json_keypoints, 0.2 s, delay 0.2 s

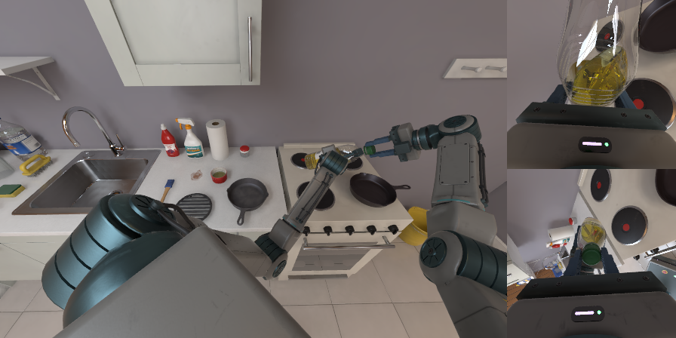R 790 114 343, -2 76 -65, 5 -64 -76, 35. L 787 239 238, 81 29 -51, -24 -63 -74, 75. Head 44 42. Camera 119 59 725, 53 51 -68, 69 -72 0
{"right": {"points": [792.6, 22.5, 420.7, 788.4, 132.0, 364.4, 791.3, 96.3, 322.1]}, "left": {"points": [689.5, 203.9, 299.1, 775.4, 208.6, 202.8, 798.2, 268.8, 273.3]}, "head": [0.767, 0.737]}

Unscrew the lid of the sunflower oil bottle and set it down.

{"right": {"points": [792.3, 20.6, 422.1, 766.0, 118.0, 352.5, 812.1, 106.3, 336.8]}, "left": {"points": [688.5, 203.8, 299.8, 775.3, 211.3, 206.1, 796.5, 266.9, 272.5]}}
